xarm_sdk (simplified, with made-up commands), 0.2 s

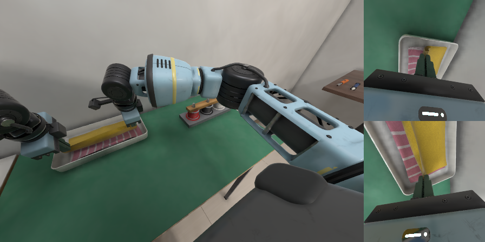R 642 -61 817, 34 0 -94, 94 -2 34, 2. L 639 161 818, 33 0 -94, 94 -1 33, 2. Base. Camera 234 -43 1148, 64 -39 -67, -52 -85 0
right.set_servo_cartesian([641.7, -61.0, 817.2, 160.1, -0.4, 88.6])
right.set_gripper_position(16)
left.set_servo_cartesian([638.6, 161.3, 817.6, 160.5, -0.2, 89.3])
left.set_gripper_position(17)
base.move(0.0, 0.0, 0.0)

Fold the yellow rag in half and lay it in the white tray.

right.set_servo_cartesian([627.4, -60.7, 797.9, 160.3, -0.2, 88.6])
right.set_gripper_position(8)
left.set_servo_cartesian([624.3, 161.7, 798.0, 160.6, -0.2, 89.3])
left.set_gripper_position(1)
